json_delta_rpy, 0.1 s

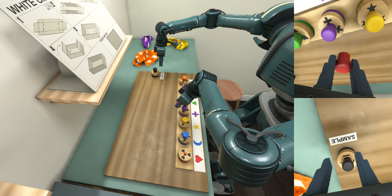R 551 -317 127, 1 0 -100, 0 100 0, 41. L 433 21 120, 35 -23 -91, 53 85 -1, 25. Base. Camera 482 496 658, 15 -67 -73, -99 -16 -6

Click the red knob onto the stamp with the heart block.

{"left": {"position": {"x": -4.0, "y": 24.4, "z": -0.6}, "rotation": {"roll": -0.1, "pitch": 0.0, "yaw": 0.9}, "grip": 0.01}}
